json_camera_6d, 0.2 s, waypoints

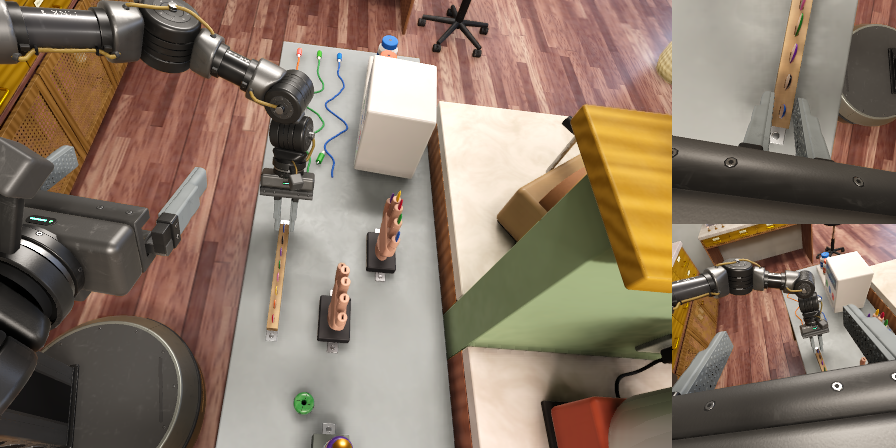R -183 -46 376, 11 -59 80, 99 16 -2, 110. L -114 2 940, -12 90 42, -99 -10 -8, 21. Camera 863, 11 -51 -85
{"right": {"position": [-0.183, -0.046, 0.376], "rotation": [0.123, -0.792, -0.598, 0.986, 0.165, -0.016], "gripper": 0.110}, "left": {"position": [-0.114, 0.002, 0.940], "rotation": [0.028, 0.424, -0.905, -0.992, -0.098, -0.077], "gripper": 0.021}}

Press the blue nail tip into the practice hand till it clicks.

{"right": {"position": [-0.184, -0.046, 0.376], "rotation": [0.123, -0.792, -0.598, 0.986, 0.165, -0.016], "gripper": 0.110}, "left": {"position": [-0.116, 0.005, 0.945], "rotation": [0.028, 0.424, -0.905, -0.992, -0.098, -0.077], "gripper": 0.021}}
